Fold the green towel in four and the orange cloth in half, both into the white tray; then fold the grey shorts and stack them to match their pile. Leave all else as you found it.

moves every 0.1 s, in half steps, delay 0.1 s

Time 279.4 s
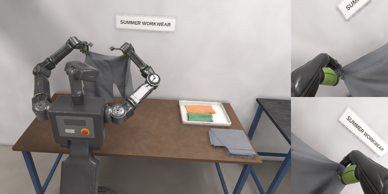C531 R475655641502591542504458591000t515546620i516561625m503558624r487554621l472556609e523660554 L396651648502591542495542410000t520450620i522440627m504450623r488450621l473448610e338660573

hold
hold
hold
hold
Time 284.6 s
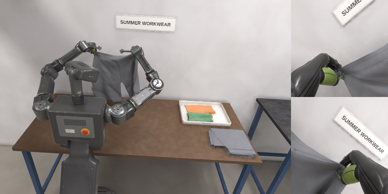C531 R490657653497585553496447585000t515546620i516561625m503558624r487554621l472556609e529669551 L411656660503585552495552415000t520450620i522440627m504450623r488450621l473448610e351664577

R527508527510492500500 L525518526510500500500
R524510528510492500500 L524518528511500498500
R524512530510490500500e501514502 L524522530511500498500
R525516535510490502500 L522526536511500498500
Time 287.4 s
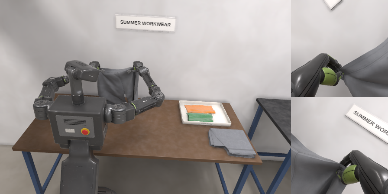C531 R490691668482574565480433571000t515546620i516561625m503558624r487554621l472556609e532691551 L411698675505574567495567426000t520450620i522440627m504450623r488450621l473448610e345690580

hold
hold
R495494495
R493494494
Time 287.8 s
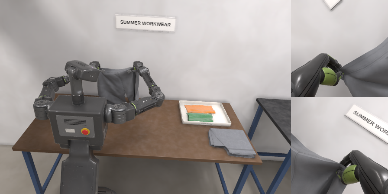C531 R490691668482574565480433571000t515546620i516561625m503558624r487554621l472556609e532691551 L411698675505574567495567426000t520450620i522440627m504450623r488450621l473448610e345690580

hold
hold
hold
hold
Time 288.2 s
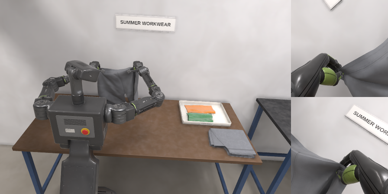C531 R489691668482574565480433571000t515546620i516561625m503558624r487554621l472556609e532691551 L411698675505574567495567426000t520450620i522440627m504450623r488450621l473448610e345690580

hold
hold
hold
hold
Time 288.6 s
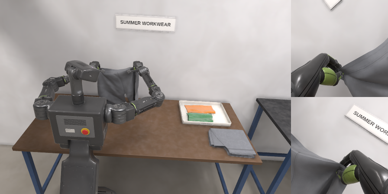C531 R489691668482574565480433571000t515546620i516561625m503558624r487554621l472556609e532691551 L411698675505574567495567426000t520450620i522440627m504450623r488450621l473448610e345690580

hold
hold
hold
hold
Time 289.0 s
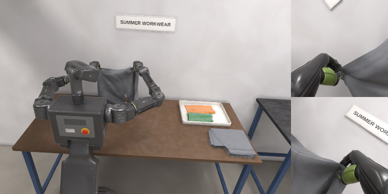C531 R489691668482574565480433571000t515546620i516561625m503558624r487554621l472556609e532691551 L411698675505574567495567426000t520450620i522440627m504450623r488450621l473448610e345690580

hold
hold
hold
hold
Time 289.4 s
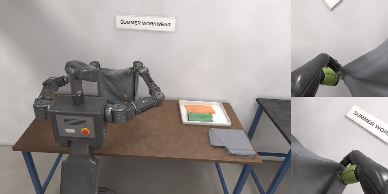C531 R489691668482574565480433571000t515546620i516561625m503558624r487554621l472556609e532691551 L411698675505574567495567426000t520450620i522440627m504450623r488450621l473448610e345690580

R497498497 L495498497
R489502495498502500500 L489504495
R479508493498504500500 L479510493498500500500
R469512491498506500500 L471514493
R463516489498506500500 L467514492498500500500
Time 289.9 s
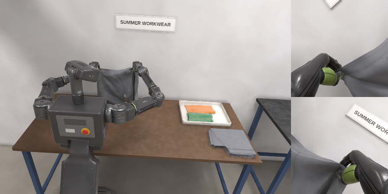C531 R487693667483575564481433572000t515546620i516561625m503558624r487554621l472556609e531692552 L408700674505575566495566425000t520450620i522440627m504450623r488450621l473448610e342691579

R461516491498506500500 L465516492
R465516492498506500500 L465518490498500501500
R471514491498506500500 L469516491e479504493
R475512492499506498500 L475510492498500500500e481496494
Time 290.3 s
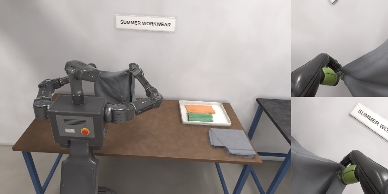C531 R480697666486576564485435574000t515546620i516561625m503558624r487554621l472556609e529696554 L402704673504576565495565424000t520450620i522440627m504450623r488450621l473448610e336693577

R485504494 L487504495e494498499
Le502504500
R499498496
hold
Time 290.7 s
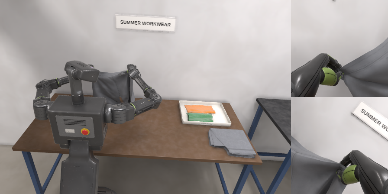C531 R478698666488576564486435575000t515546620i516561625m503558624r487554621l472556609e528697555 L399705672504576564495565424000t520450620i522440627m504450623r488450621l473448610e334693576

hold
hold
R499496498
hold
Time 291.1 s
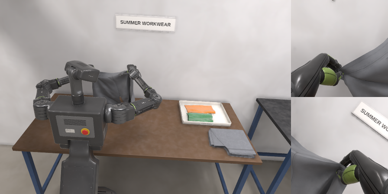C531 R478699666488576564486435575000t515546620i516561625m503558624r487554621l472556609e528697554 L399705673504576564495565424000t520450620i522440627m504450623r488450621l473448610e334693576

hold
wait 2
B495505500
B485514500
R494494492500500500500 B473524499
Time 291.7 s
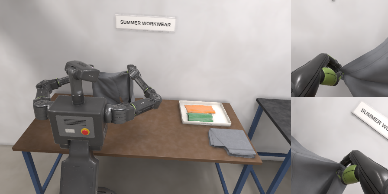C531 R477700664488577563486436575000t515546620i516561625m503558624r487554621l472556609e526697552 L398706671504577564495564423000t520450620i522440627m504450623r488450621l473448610e332693574

B465532499
B460536500
B462535500
B468529500
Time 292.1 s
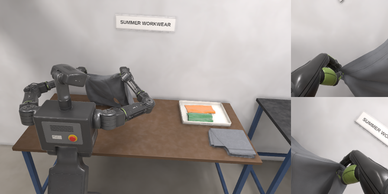C531 R459697646488576564485435575000t515546620i516561625m503558624r487554621l472556609e511697536 L381704653505576565496565424000t520450620i522440627m504450623r488450621l473448610e316693558

B479519499
B492508500
hold
hold
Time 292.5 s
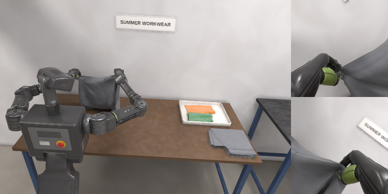C531 R455699642488576564486435575000t515546620i516561625m503558624r487554621l472556609e505697531 L377705649505576564495565424000t520450620i522440627m504450623r488450621l473448610e313693554

hold
hold
hold
hold
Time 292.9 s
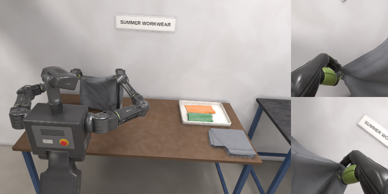C531 R455699642488576564486435575000t515546620i516561625m503558624r487554621l472556609e506697531 L377705650504576564495565424000t520450620i522440627m504450623r488450621l473448610e312693554

hold
hold
hold
hold
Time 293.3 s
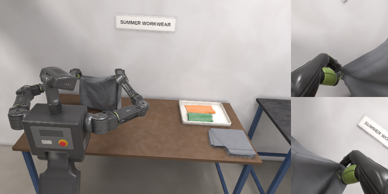C531 R455699643488576563486436575000t515546620i516561625m503558624r487554621l472556609e505697532 L377705650504576564495564424000t520450620i522440627m504450623r488450621l473448610e312693554

hold
hold
R494504492500502500500 L492502492
R488514489498504500500 L488510489498500500500
